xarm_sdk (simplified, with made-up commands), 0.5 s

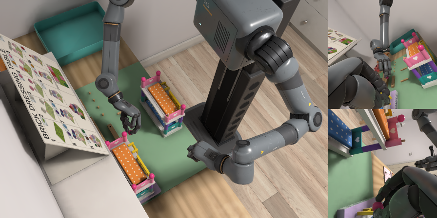R 502 59 132, 33 55 -77, -72 67 17, 9, tips 17 33 123, 25 60 125, 6 56 124, -13 41 58. L 359 311 250, 13 -32 -94, -36 87 -34, 0, tips 17 -42 124, 24 -54 124, 6 -50 124, -13 -41 61. Base. Camera 763 646 1415, -29 -41 -86, -87 49 6
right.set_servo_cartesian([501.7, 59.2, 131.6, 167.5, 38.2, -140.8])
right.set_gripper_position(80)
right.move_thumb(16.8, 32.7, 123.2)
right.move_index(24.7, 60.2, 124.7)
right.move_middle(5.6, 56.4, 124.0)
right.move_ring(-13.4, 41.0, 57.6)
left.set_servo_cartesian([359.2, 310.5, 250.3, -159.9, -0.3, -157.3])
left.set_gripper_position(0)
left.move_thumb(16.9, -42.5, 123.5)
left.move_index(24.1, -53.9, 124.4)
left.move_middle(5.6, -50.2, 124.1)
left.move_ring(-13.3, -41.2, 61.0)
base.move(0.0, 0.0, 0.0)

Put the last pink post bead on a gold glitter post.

right.set_servo_cartesian([408.5, 77.1, 207.7, 167.4, 37.8, -128.5])
right.set_gripper_position(0)
right.move_thumb(18.7, 46.1, 119.1)
right.move_index(23.7, 51.6, 121.7)
right.move_middle(5.6, 51.1, 121.2)
right.move_ring(-13.2, 41.1, 57.4)
left.set_servo_cartesian([358.9, 310.2, 250.5, -159.9, -0.3, -157.2])
left.move_thumb(17.0, -44.6, 121.9)
left.move_index(24.1, -51.6, 123.6)
left.move_middle(5.6, -49.2, 123.6)
left.move_ring(-13.4, -41.6, 60.7)
base.move(0.1, 0.0, 0.0)
